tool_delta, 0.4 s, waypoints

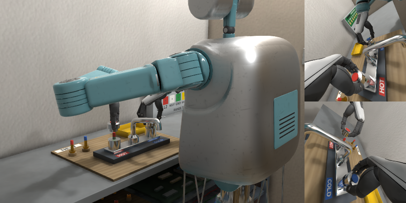R -4 436 1488, 1 100 0, -100 1 -9, 38, tips 15 22 124, 25 74 125, 7 75 125. L -143 400 1323, 0 100 0, 6 0 -100, 37, tips 15 -23 124, 24 -74 125, 6 -76 125. Base. Camera 546, 0 23 97, 100 0 0

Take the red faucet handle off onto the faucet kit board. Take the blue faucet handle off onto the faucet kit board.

R502480460499500500485t505537486i497481495m499482494 L495590500500500500485t503466488i497519495m499518494 B500500500
